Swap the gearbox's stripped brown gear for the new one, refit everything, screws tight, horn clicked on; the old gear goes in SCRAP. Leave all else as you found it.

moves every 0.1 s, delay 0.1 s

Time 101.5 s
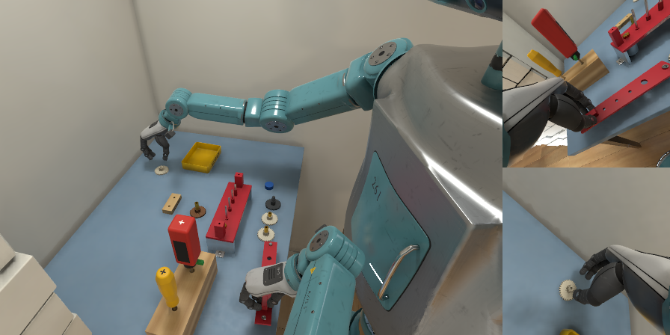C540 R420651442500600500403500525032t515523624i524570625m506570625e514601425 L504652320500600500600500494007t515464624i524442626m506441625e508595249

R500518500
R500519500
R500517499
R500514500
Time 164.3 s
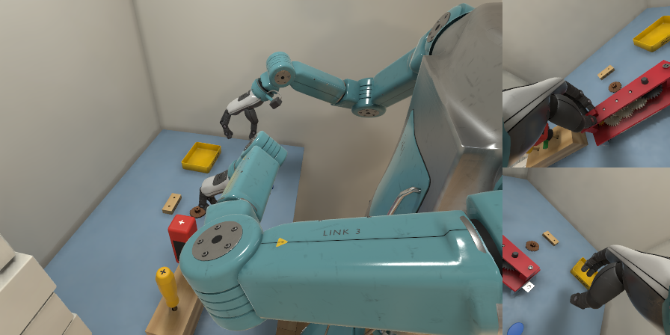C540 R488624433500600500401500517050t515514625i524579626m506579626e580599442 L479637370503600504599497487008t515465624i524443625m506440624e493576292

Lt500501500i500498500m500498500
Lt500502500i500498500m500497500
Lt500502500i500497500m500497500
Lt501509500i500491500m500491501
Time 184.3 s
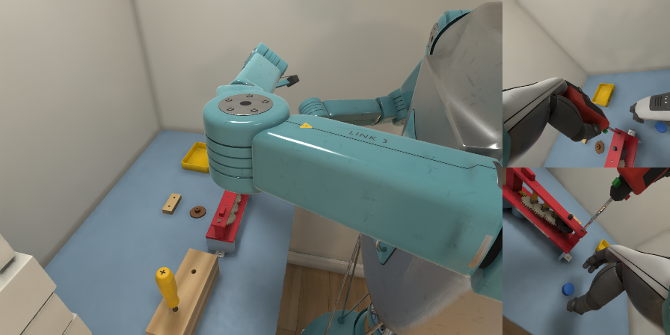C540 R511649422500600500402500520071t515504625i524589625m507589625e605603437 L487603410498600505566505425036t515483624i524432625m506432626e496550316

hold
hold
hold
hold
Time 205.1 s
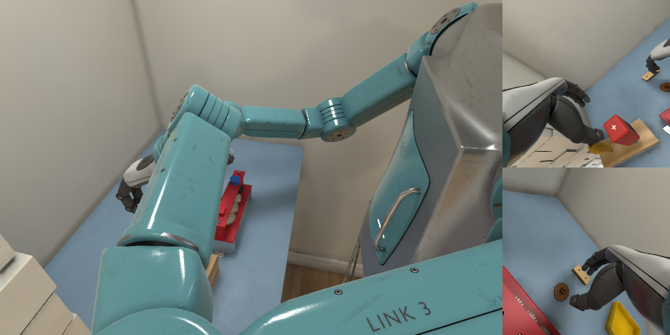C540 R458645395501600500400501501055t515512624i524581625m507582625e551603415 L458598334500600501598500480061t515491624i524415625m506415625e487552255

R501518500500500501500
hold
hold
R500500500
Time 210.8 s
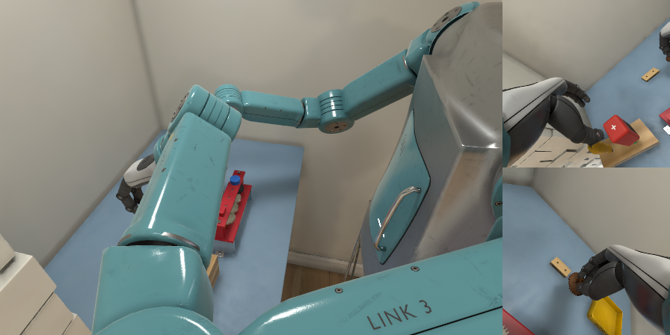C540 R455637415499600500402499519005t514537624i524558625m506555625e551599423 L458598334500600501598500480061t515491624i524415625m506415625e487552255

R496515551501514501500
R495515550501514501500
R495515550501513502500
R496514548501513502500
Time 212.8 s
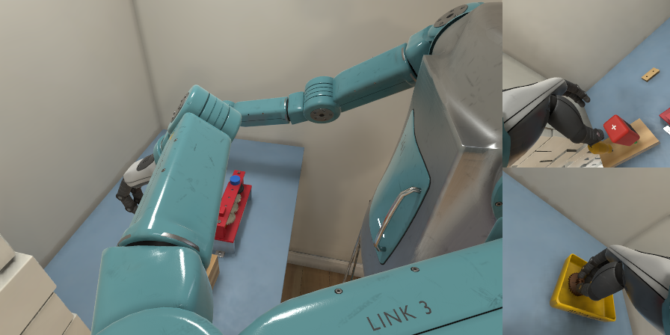C540 R452660452496600502414495551006t515536624i524559625m506555625e541591421 L458598334500600501598500480061t515491624i524415625m506415625e487552255

hold
Rt500505499m500497499
Rt500502500i500499500m500499500
Rt500499500i500501500m500501500
Ri500502500m500502500
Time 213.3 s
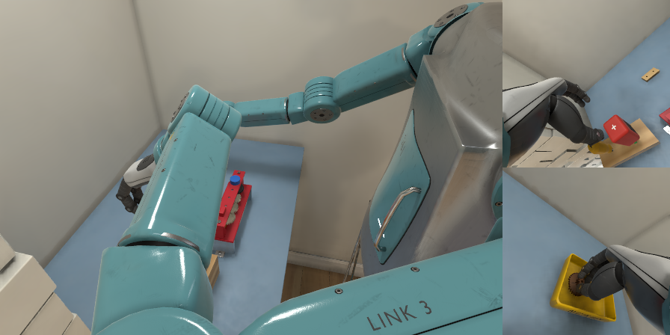C540 R452660451496600502414495551007t514535624i524559625m506555625e541591421 L458598334500600501598500480061t515491624i524415625m506415625e487552255

Rt500498500i500502500m500502500
Rt500498500i500503500m500503500
Rt500495500i500505500m500507500
Rt501489500i500511500m500513500
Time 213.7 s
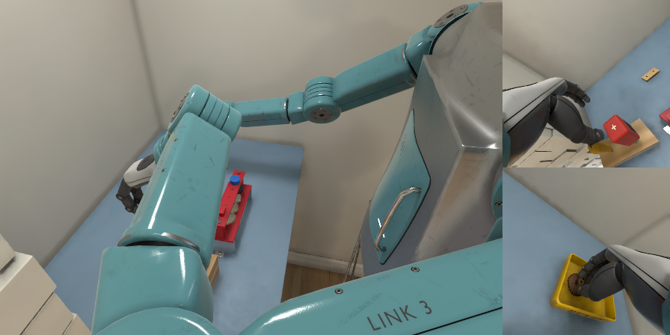C540 R452660451496600502414495551012t514533624i524562625m506558625e541591421 L458598334500600501598500480061t515491624i524415625m506415625e487552255

Rt501490500m500513500
hold
Rt500497500
hold
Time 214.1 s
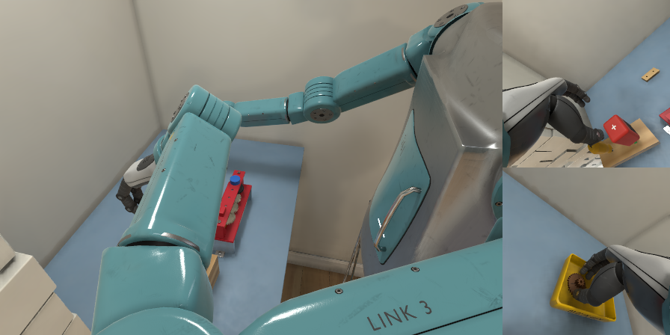C540 R452660451496600502414495551035t515522624i524572625m506572625e541591421 L458598334500600501598500480061t515491624i524415625m506415625e487552255

Rt500499500
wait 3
R500498500m501500500
R500487500
R500473500
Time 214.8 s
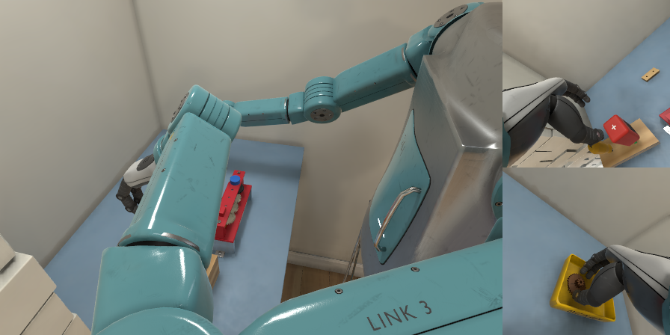C540 R451658451496600502414495551036t515522624i524572625m507572625e543592422 L458598334500600501598500480061t515491624i524415625m506415625e487552255

R502459500
R505450499e516502519
R514449497
R521452494
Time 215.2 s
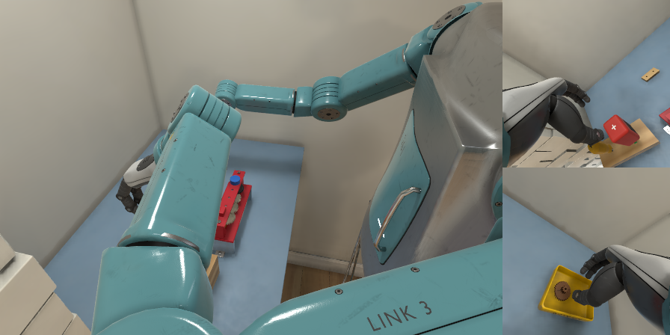C540 R454639451495600503414495551036t515522624i524572625m507572625e550594429 L458598334500600501598500480061t515491624i524415625m506415625e487552255

R521463494
R516474496
R509486498
hold
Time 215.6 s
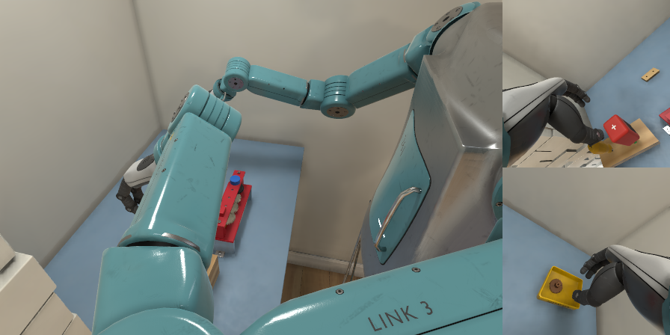C540 R461627449495600502414495551036t515522624i524572625m507572625e556595434 L458598334500600501598500480061t515491624i524415625m506415625e487552255

hold
hold
hold
hold
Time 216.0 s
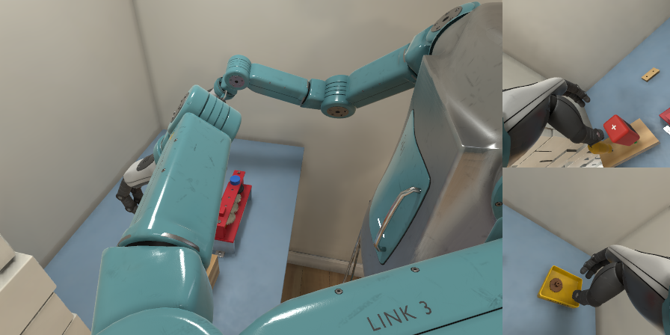C540 R461627449496600502414495551036t515522624i524572625m507572625e556595434 L458598334500600501598500480061t515491624i524415625m506415625e487552255

hold
hold
hold
hold
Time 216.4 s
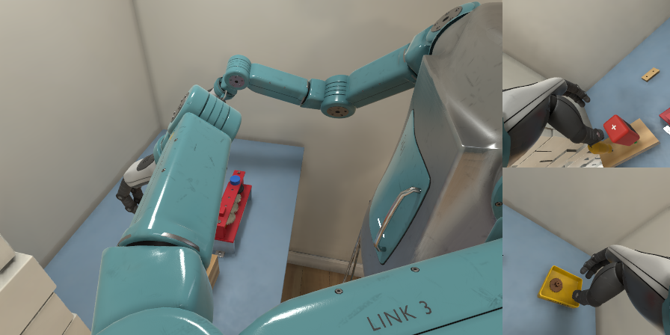C540 R461627449496600502414495551036t515522624i524572625m507572625e556595434 L458598334500600501598500480061t515491624i524415625m506415625e487552255

done
